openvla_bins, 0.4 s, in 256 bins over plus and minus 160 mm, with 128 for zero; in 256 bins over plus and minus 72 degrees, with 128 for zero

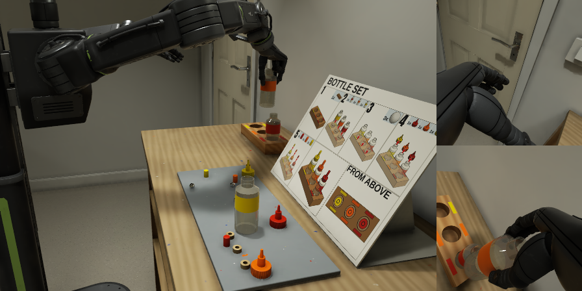R 154 -192 1096, 0 95 32, 75 -21 63, 39, tips 13 10 105, 20 61 105, 5 60 105, -8 35 48, -18 34 43. L -169 -349 1469, 75 67 -4, -33 31 -89, 81, tips 13 10 103, 18 -89 104, 3 -90 105, -11 -90 102, -24 -88 86. Base. Camera 406, 0 -94 -33

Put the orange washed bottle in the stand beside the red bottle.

129 136 193 128 128 128 75 128 128 128 128 128 128 128 128 128 128 128 128 128 128 128 128 128 128 128 128 128 255 128 128 128 128 128 128 128 128 128 128 128 128 128 128 128 128 128 128
